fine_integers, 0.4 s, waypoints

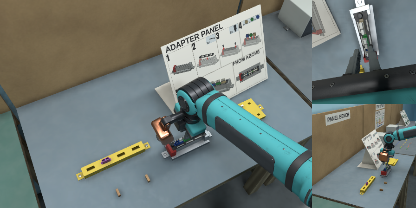R 561 130 89, 9 2 -100, -99 -12 -9, 18. Camera 124 390 965, 54 -20 -82, -34 -94 0
56064,13019,8934,-22933,20281,-807,1849

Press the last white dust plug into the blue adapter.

60764,-3609,8624,-21476,18973,-4463,1969
